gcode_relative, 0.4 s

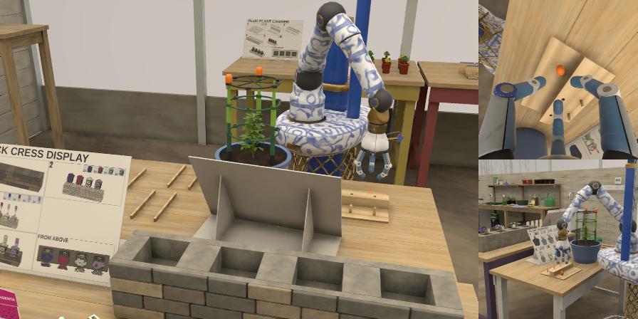R 286 366 106, -1 -1 -100, 94 35 -1, 46, tips 0 -31 146, 27 15 146, -27 15 147. Base. Camera 1744 838 769, -76 -53 -39, -57 82 0

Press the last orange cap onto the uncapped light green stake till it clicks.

G91 G1 X-0.3 Y2.2 Z-41.5 A0.4 B-0.2 C-0.4 S45.8
